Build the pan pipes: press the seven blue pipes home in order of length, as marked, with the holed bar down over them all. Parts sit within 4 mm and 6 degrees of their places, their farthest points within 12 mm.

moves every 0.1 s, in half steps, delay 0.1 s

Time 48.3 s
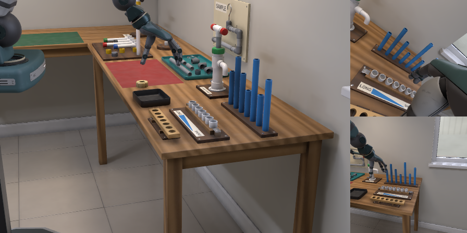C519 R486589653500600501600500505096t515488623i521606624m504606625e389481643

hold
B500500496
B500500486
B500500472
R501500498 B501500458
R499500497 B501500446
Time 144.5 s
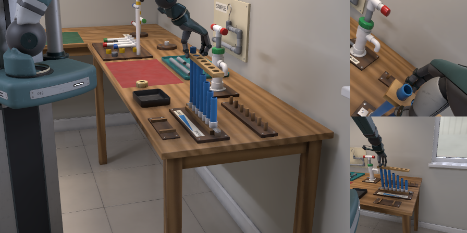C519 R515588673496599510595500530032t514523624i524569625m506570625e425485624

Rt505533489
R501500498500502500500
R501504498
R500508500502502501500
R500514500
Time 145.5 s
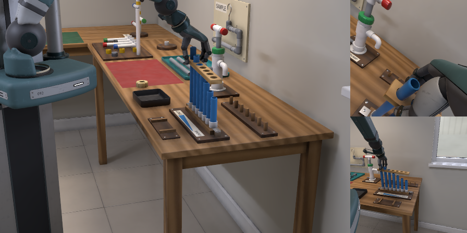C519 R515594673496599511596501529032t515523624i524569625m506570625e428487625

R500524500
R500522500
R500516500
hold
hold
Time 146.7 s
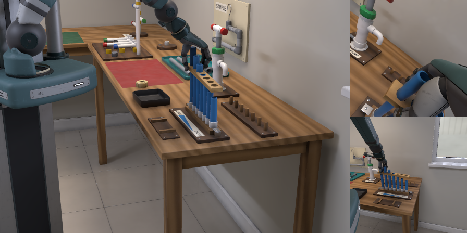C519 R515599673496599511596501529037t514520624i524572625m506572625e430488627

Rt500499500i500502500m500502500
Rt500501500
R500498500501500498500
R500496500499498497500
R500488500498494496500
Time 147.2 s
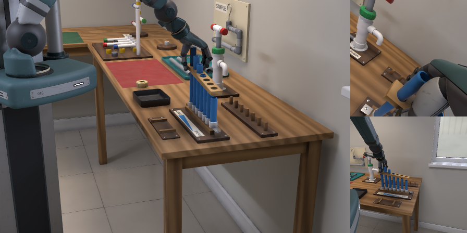C519 R515599673497599511596500529044t515517624i524576625m506576625e430488627

R499480502495490492500
R497478505493484489500t500505500i500496500m500495500
R496480507490478487500
R496486507487474483500t500505500i500496500m500495500
R494494506486474480500t500504500i500496500m500495500
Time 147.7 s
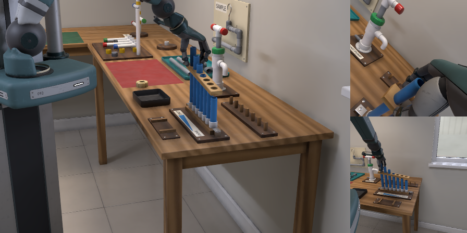C519 R515594674505600504590493543036t515521624i524572625m506572625e427487626

R494500506486474480500t500504500i500496500
R493500507488476481500t500501500i499500500m500499500
R493500507487478483500t500509498i499496499m500496498
R494500506488478481500t500502500i500498500m500499500
R494502506486478480500t501509498i500496500m500495499
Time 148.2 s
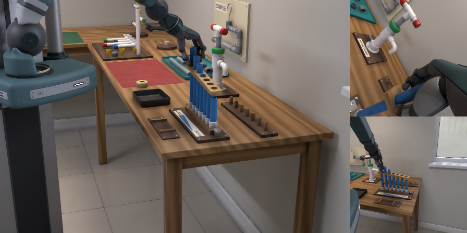C519 R514593675524597495575485564025t515528624i523568625m506567624e425486626

R495502504486480480500t502516495i499493498m500492497
R496502502488480481500t500498500i500500501m500501500
R498500503488482481500t499496501i501502501
R500502504487482483500t499494502i501504501m500506502
R499508502485482482500t499496501m500502501
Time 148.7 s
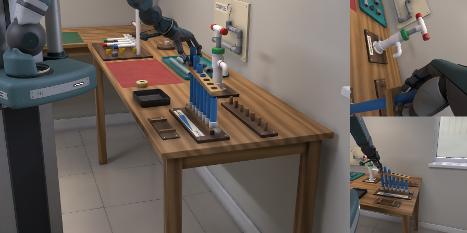C519 R513593676543590489558482579024t515527624i524566625m506566625e424485627

R497512501490486487500t500499501
R498520499
R498526499
R500528500500500500500
R500528500t501501499
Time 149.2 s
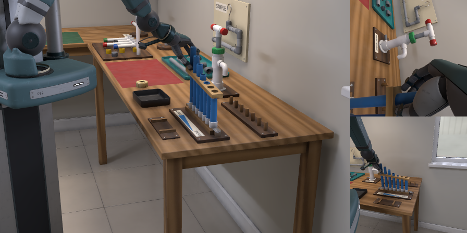C519 R513598676551585487550483585027t515525625i524567625m506567625e427487628

R500530500
R500528500
R500528500i500500501
R500526500
R500522500
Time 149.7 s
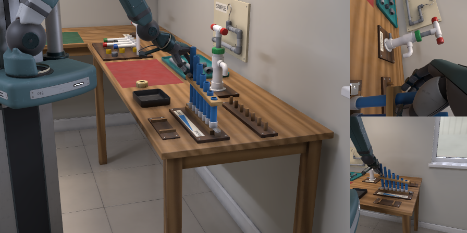C519 R513605676551585487550483585026t515526624i524567626m506567625e431490631

R500516500
hold
Ri500499499
Rt502500500
hold
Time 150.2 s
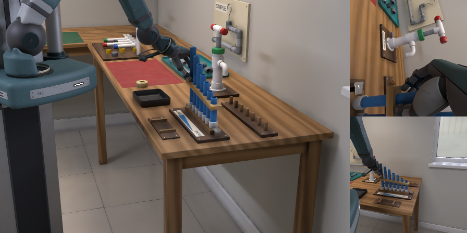C519 R513608676551585487550483585025t515527624i524567626m506567625e433492632

R500502500
R500514500i500501500
R500528500
R502542501t500500501
R502550501
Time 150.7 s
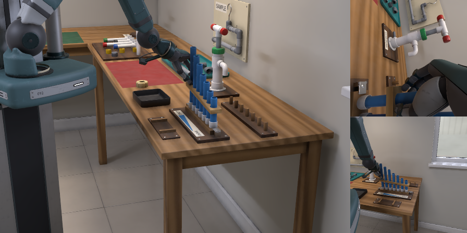C519 R513612676551585487550483585025t516527624i524566625m506567625e435494633

R503554499
R503552499i501501501
R502544501
R500530500
R500516500
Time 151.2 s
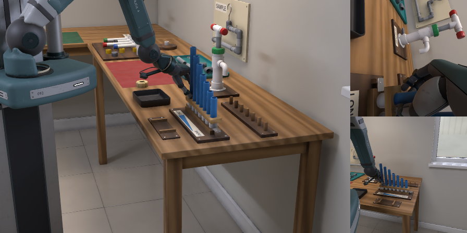C519 R514624676551585487550483585025t514527625i524567626m506567625e443502638

Rt502499500i499500500
Rt503498500
Rt503497500
R501508503t504497501
R496500507t504496501
R489486510501498498500
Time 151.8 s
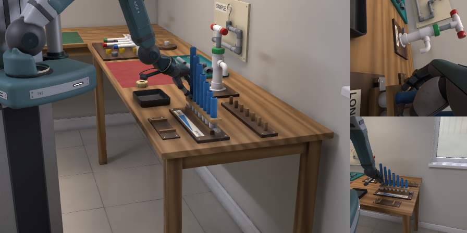C519 R514624675551585487551483585024t513529624i523568626m506567625e444502638

R480466514501496498500t505497501
R470448514500494500500t501494500i500505499m500506500
R456436511500494500500t499483500i500517500m500518500
R445428506500492500500t498473500i500528500m500529500
R436426501500492500500t498468498i500530499m500533500
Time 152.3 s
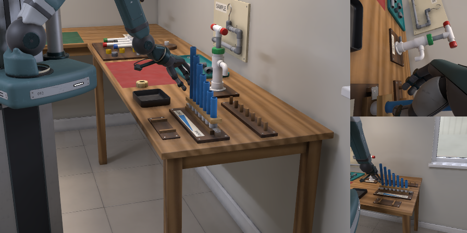C519 R507614678551585489547483587039t517520625i524573626m506574625e435494635

R434428497502494501500t499477498i500520499
R442438495502494501500i500510499
R455450496500494500500i500504499
R468466499499496502500
R479478499499498502500
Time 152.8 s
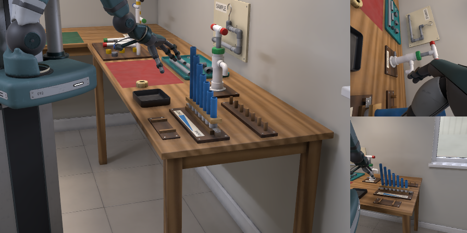C519 R491596678552585493541482589096t515488623i524604625m506606626e415482625

R488488500i500503499
hold
R500500500500500500500
hold
hold
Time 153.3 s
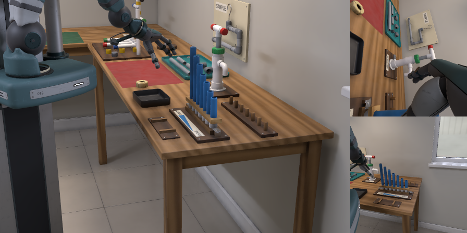C519 R488593678552585494540483590096t515488623i524606624m506606625e411480623

hold
hold
hold
hold
hold
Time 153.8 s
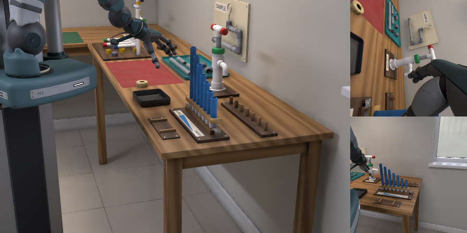C519 R488593678552585494540482590096t515488623i524606624m506606625e411480623

hold
hold
hold
hold
hold
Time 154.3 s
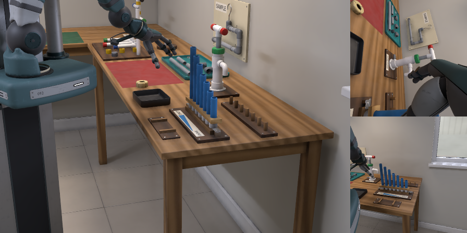C519 R488593678552585494540482590096t515488623i524606624m506606625e411480623

done
